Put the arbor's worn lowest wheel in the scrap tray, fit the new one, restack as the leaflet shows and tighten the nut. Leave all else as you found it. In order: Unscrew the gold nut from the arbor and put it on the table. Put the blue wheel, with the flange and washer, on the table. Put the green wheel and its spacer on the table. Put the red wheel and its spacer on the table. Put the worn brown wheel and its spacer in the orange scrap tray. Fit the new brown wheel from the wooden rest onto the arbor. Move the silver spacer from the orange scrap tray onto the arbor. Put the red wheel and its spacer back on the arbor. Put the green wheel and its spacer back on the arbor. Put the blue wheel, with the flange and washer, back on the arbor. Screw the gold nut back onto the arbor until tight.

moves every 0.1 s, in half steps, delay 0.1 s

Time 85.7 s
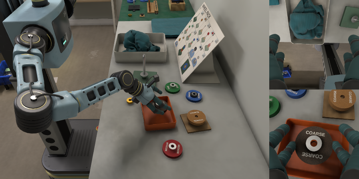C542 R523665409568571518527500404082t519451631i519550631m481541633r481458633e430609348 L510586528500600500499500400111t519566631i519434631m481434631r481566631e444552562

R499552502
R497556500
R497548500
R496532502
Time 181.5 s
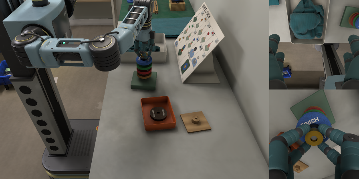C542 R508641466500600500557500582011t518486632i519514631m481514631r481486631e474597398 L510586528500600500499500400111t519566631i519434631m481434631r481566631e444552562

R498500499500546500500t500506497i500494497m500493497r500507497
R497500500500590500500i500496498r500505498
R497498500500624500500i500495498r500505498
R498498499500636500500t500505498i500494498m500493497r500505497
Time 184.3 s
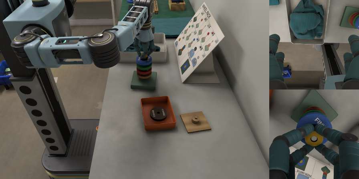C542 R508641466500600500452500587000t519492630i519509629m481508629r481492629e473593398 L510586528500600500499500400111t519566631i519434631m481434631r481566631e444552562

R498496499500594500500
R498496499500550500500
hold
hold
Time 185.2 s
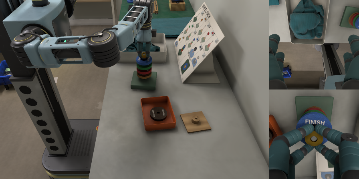C542 R508641466500600500511500599000t519492630i519509629m481508629r481492629e473593398 L510586528500600500499500400111t519566631i519434631m481434631r481566631e444552562

R498500499500384500500t499490502i500509502m500511502r500490502
R497500498500372500500t499491501i500509502m500510502r500490502
R497500498500368500500t500495500i500505501m500506501r500495501
R497498498500366500500t500499500i500501500m500501500r500499500
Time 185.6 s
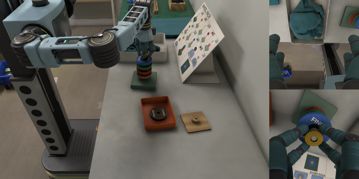C542 R508642466500600500455500589018t518482632i519517631m481517631r481483631e473594398 L510586528500600500499500400111t519566631i519434631m481434631r481566631e444552562

R497498500500366500500t500501500
R497498500501366498500
R497500500501368498500
R498500499500368500500
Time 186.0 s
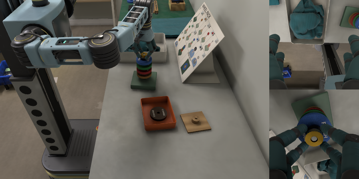C542 R508642466500600500405500531021t518481631i519518631m481519631r481482631e474594398 L510586528500600500499500400111t519566631i519434631m481434631r481566631e444552562

R497500498500368500500
R497498498500366500500
R497498498501366498500
R498498499501366498500
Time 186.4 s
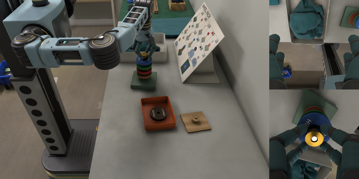C542 R508642466499600500411499455021t518481631i519518631m481518631r481482631e474595398 L510586528500600500499500400111t519566631i519434631m481434631r481566631e444552562

R498500499500368500500
R498500499498368499500
R498498499500368500500
R498498499501366498500
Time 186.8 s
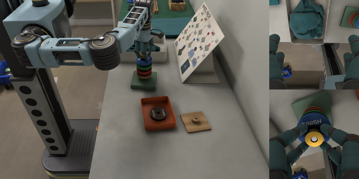C542 R508642466499600500469500405020t518481631i519518631m481518631r481482631e474596398 L510586528500600500499500400111t519566631i519434631m481434631r481566631e444552562

R498498499500366500500
R497498498500366500500
R497498498500368500500
R498500499500368500500
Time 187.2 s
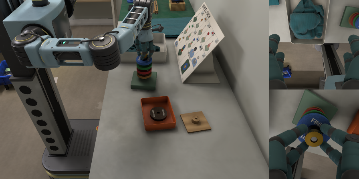C542 R508642466500600500545500411020t518481631i519518631m481518631r481482631e474596398 L510586528500600500499500400111t519566631i519434631m481434631r481566631e444552562

R498500499500368500500
R498500499500366500500
R497498500500366500500
R498498499500366500500
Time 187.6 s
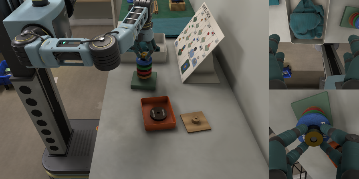C542 R508642466500600500595500469020t518481631i519518631m481518631r481482631e474596398 L510586528500600500499500400111t519566631i519434631m481434631r481566631e444552562

R497500498500368500500
R497500498500374500500
R498500499500410500500
R498498499
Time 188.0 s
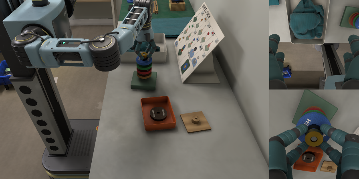C542 R508642466500600500589500545020t518481631i519518631m481518631r481482631e474597398 L510586528500600500499500400111t519566631i519434631m481434631r481566631e444552562

hold
hold
hold
Rt500506500i500495500m500495500r500506500
hold
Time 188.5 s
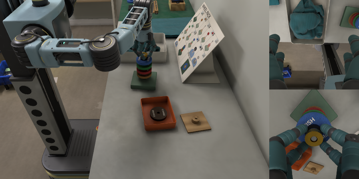C542 R508642466500600500578500562020t518481631i519518631m481518631r481482631e474597398 L510586528500600500499500400111t519566631i519434631m481434631r481566631e444552562

Rt500506500i500495500m500495500
R498500499500508500500t500504500i500495500m500495500r500505500
R498500499500546500500t500503498i500496498m500496498r500505498
R498500499500590500500t500506497i500491496m500492497r500509496
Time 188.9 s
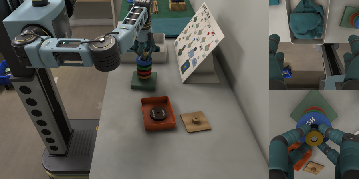C542 R508641466500600500579500561010t518487632i519514631m481513631r481487632e474597398 L510586528500600500499500400111t519566631i519434631m481434631r481566631e444552562

R498500499500622500500t500507496i500489494m500491495r500511494
R498498499500636500500t500507497m500491496r500511495
R498498499501640498500i500491496r500510496
R497498500501640498500
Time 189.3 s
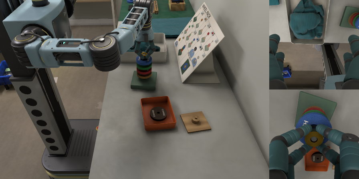C542 R508642466500600500600500505005t519489630i519511630m481510630r481490630e474597398 L510586528500600500499500400111t519566631i519434631m481434631r481566631e444552562

R497498500501640498500
R498498499500640500500e500492503
R498498499500640500500
R498498499500640500500
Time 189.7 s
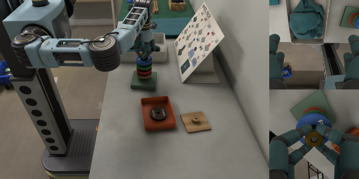C542 R508642466500600500572500430005t519489630i519511630m481510630r481490630e474596398 L510586528500600500499500400111t519566631i519434631m481434631r481566631e444552562

R498498499501640498500
R498498499501640498500
R498498499500640500500
R498498499500636500500
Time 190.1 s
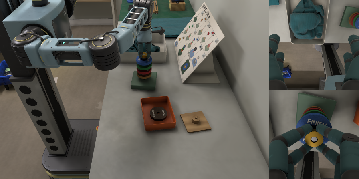C542 R507642466500600500497500400005t519489630i519511630m481510630r481490630e474596398 L510586528500600500499500400111t519566631i519434631m481434631r481566631e444552562

R498498499500618500500
R498496499500598500500
R498496499500582500500
R498498499500576500500t500504499i500496499m500494498r500503499
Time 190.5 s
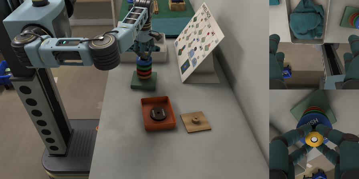C542 R508642466500600500432500427005t519489630i519510630m481511630r481491630e474595398 L510586528500600500499500400111t519566631i519434631m481434631r481566631e444552562

R497498498500574500500i500496498m500495498r500503498
R497496498500574500500t500503499i500495498m500494498r500504498
R498498499500574500500t500505499i500494498m500493498r500505498
R498498499500574500500t500506498i500494498m500492497r500506497
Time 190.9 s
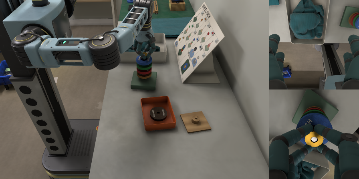C542 R508642466500600500407500463001t519491630i519507629m481510630r481494629e474595398 L510586528500600500499500400111t519566631i519434631m481434631r481566631e444552562

R498496499500574500500t499506498i500493497m500490496r500507497
R498496499500572500500i500493497
R498496499500558500500t499507497m500489495
R498496499500544500500
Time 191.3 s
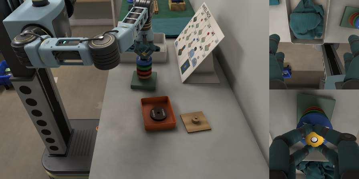C542 R508642466500600500400500505000t519492630i519506629m481510630r481496628e473595398 L510586528500600500499500400111t519566631i519434631m481434631r481566631e444552562

R498498499500496500500t500507497i500496498r500504498
hold
R498498499500486500500i500497499m500489496r500502499
hold
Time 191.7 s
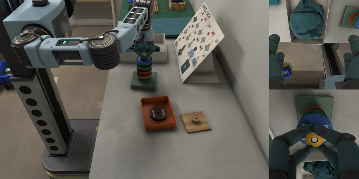C542 R508642466500600500401500512000t519491630i519505628m481510630r481497628e474595398 L510586528500600500499500400111t519566631i519434631m481434631r481566631e444552562

hold
Rt499505498m500491496
Rt500502499i500498499m500496498r500501499
Rt500499500i500501500m500501500r500499500
Rt500497500i500503500m500503500r500497500
Rt500495500i500505500m500505500r500495500
Rt499485500i500518501m500515500r500480501
Rt499473501i500536502m500530500r500462502
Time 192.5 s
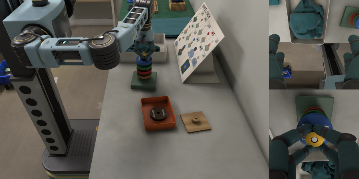C542 R508642466500600500401500511001t519489630i519506628m481513630r481496628e474595398 L510586528500600500499500400111t519566631i519434631m481434631r481566631e444552562

Rt499472501i500549500m500529500r500449500
R494498501i500541498m500520500r500463499
Ri500515500m500509500r500487500
Ri500498501r500502501
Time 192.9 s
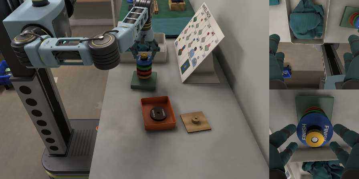C542 R508642466500600500401500512069t518460631i519546630m481540631r481454630e474595398 L510586528500600500499500400111t519566631i519434631m481434631r481566631e444552562

Ri500492502
Rr500505501
hold
R498498499
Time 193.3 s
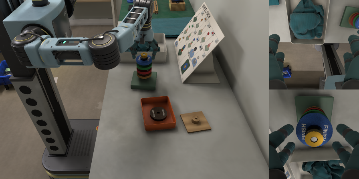C542 R508642466500600500401500512071t518457631i519545631m481543631r481456630e474595398 L510586528500600500499500400111t519566631i519434631m481434631r481566631e444552562

R498486499
R498470499
R497446498
R497426498
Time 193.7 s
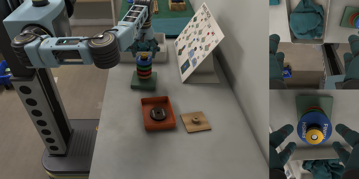C542 R508639466500600500401500512070t518457631i519544631m481543631r481457631e473594398 L510586528500600500499500400111t519566631i519434631m481434631r481566631e444552562

R498412499
R498412499e495454514
R497426500e491452511
R496444499e493458510
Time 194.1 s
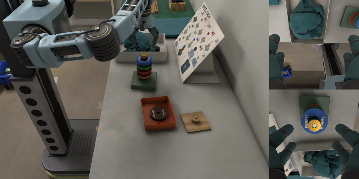C542 R508625466500600500401500512070t518457631i519544631m481543631r481457631e473588399 L510586528500600500499500400111t519566631i519434631m481434631r481566631e444552562

R497466498e494472505
hold
hold
hold
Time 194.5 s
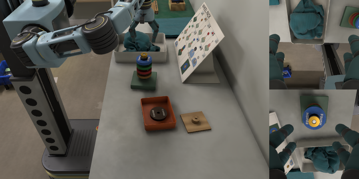C542 R508620466500600500401500512070t518457631i519544631m481543631r481457631e472582400 L510586528500600500499500400111t519566631i519434631m481434631r481566631e444552562

hold
hold
hold
hold
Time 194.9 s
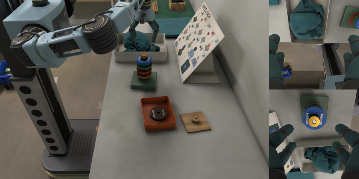C542 R508620466500600500401500512070t518457631i519544631m481543631r481457631e472582400 L510586528500600500499500400111t519566631i519434631m481434631r481566631e444552562

hold
hold
hold
hold
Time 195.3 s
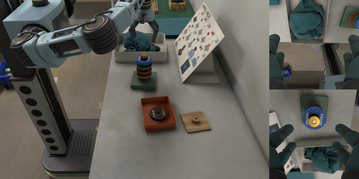C542 R508620466500600500401500512070t518457631i519544631m481543631r481457631e472582400 L510586528500600500499500400111t519566631i519434631m481434631r481566631e444552562

done
